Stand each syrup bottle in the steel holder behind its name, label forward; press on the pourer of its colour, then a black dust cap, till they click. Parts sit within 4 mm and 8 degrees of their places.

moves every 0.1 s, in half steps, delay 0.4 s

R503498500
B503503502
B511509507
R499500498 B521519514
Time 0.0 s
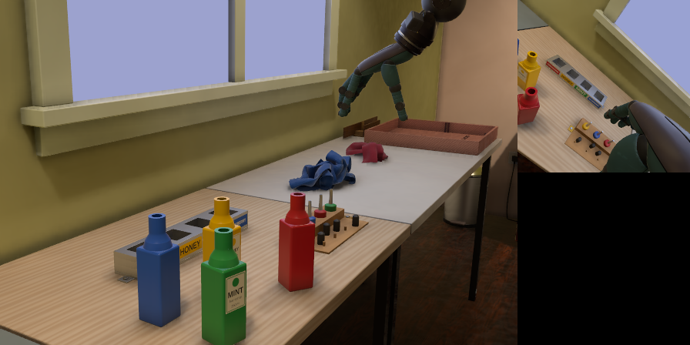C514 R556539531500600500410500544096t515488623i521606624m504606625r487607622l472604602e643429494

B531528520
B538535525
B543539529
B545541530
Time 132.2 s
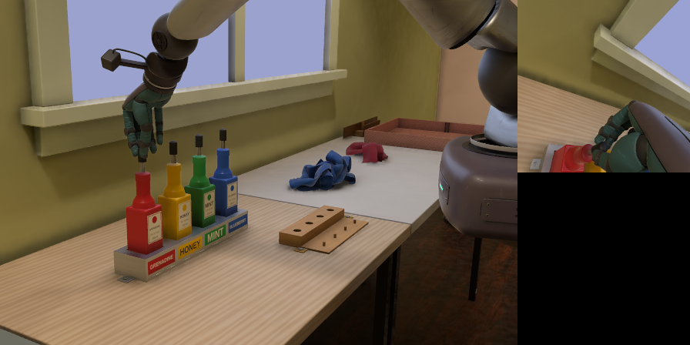C514 R447556517500600500440500580007t515534624i521555626m504556626r487549622l472552609e522460444

hold
R506528500
hold
hold
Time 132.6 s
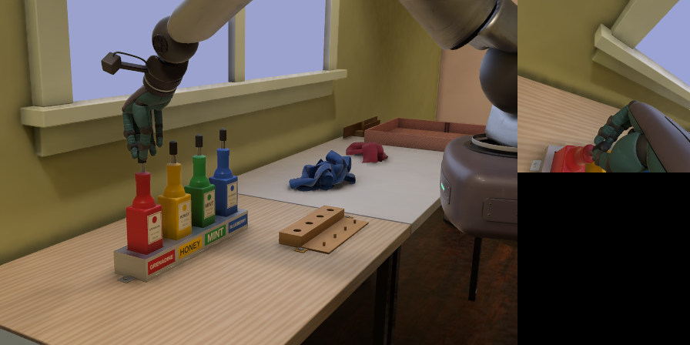C514 R446557517499600501440499580005t514534624i521554625m503555625r487549622l472551609e522461445

R506512500t501511497i500494498m501497499
R506498500t500499500i500499500m500499500
R506496500t500498500i500502500m500502500r500502500l500502500
R506494500t500496500i500504500m500504500r500505500l500505500
R506482500t500491500i500515500m500513500r499519502l499514500
R507462499t501477499i500526499m500522500r498532501l499526501
R513438494t501479500i500527499m500522500r500526500l499526501
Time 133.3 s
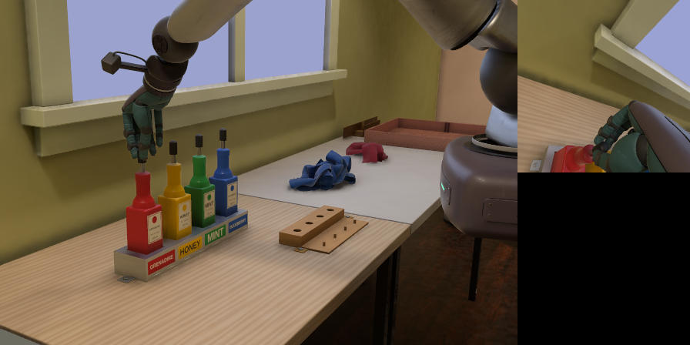C514 R446557517499600500440499580007t514533624i521554625m503556625r487548622l472551609e522461445

R528424486t501486500i500517500m501517500r502515498l501520500
R557436468i500506500r502508498l502511499
R585460452
R606484439m500501500
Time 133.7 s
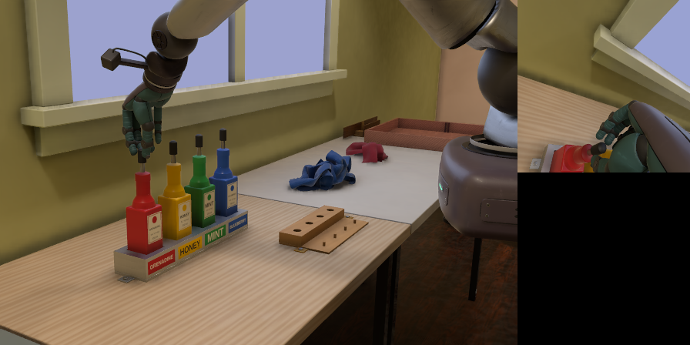C514 R447555517500600500440500580030t514523624i521568626m503568625r486566624l471565610e523460444

R613496435
R610506438
R597514444
R574522460
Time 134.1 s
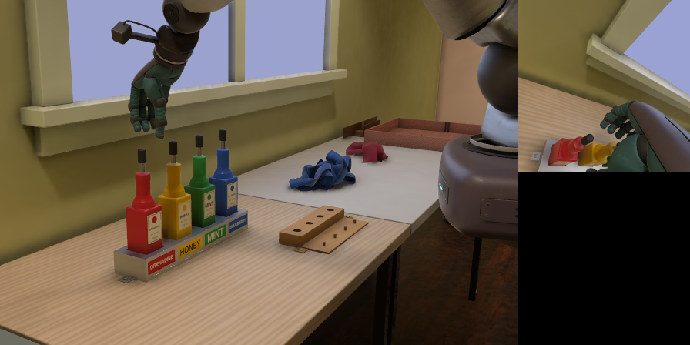C514 R454545513500600500440500580061t515509624i521584625m504584625r488584622l472586609e531451440

R547526475
R525520489
hold
hold
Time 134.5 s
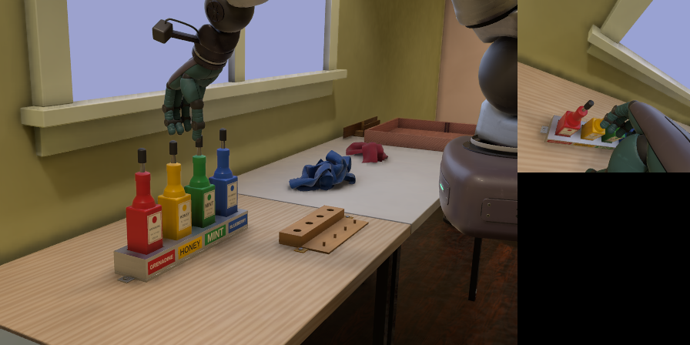C514 R471545502499600500440499580061t515509624i521584625m504584625r488585621l473586609e544443432

hold
hold
hold
hold
